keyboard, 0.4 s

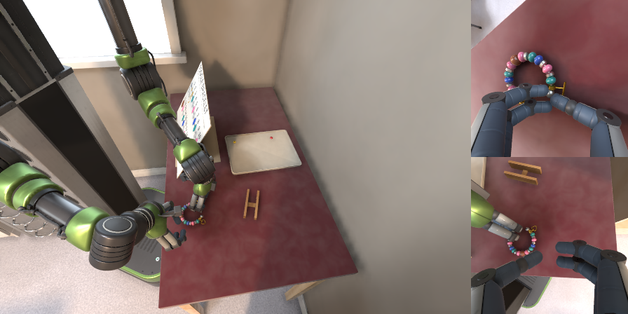R -143 620 244, 42 89 16, 25 6 -97, 18, tips 0 -18 129, 12 17 131, -12 16 131. L -111 728 366, -18 94 -30, 30 35 89, 0, tips 0 10 129, 12 -10 132, -12 -3 128. Base. Camera 732, 2 77 64, 100 -2 0

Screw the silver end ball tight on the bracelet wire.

L> d2 s2 e4
